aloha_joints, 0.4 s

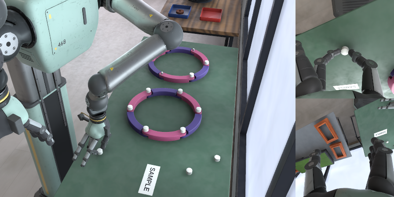R joints 1 136 4 110 -75 44 27, 398 -468 439, 0 0 -100, 0 100 0, 126, tips 0 -75 145, 23 74 147, 0 74 147, -23 74 147. L joints 81 -7 -118 111 -64 -20 109, 259 -78 23, -1 -7 -100, 12 99 -7, 18, tips 0 18 145, 23 -102 129, 0 -17 147, -23 -102 129. Torso joints 815. Base. Camera 849 -692 934, -41 67 -62, 85 52 1
[1.407, -0.125, -2.059, 1.940, -1.111, -0.341, 1.895, 0.14, 0.000, 0.018, 0.145, 0.023, -0.102, 0.129, 0.000, -0.017, 0.147, -0.023, -0.102, 0.129, 0.022, 2.369, 0.062, 1.924, -1.307, 0.767, 0.477, 1.00, 0.000, -0.075, 0.145, 0.023, 0.074, 0.147, 0.000, 0.074, 0.147, -0.023, 0.074, 0.147, 0.815, 0.000, 0.000, 0.000]

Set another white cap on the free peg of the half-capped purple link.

[1.414, -0.122, -2.052, 1.949, -1.118, -0.337, 1.901, 0.00, 0.000, 0.008, 0.141, 0.023, -0.093, 0.137, 0.000, 0.000, 0.139, -0.023, -0.093, 0.137, 0.022, 2.369, 0.062, 1.923, -1.307, 0.767, 0.477, 1.00, 0.000, -0.075, 0.145, 0.023, 0.074, 0.147, 0.000, 0.074, 0.147, -0.023, 0.074, 0.147, 0.815, 0.000, 0.000, 0.000]
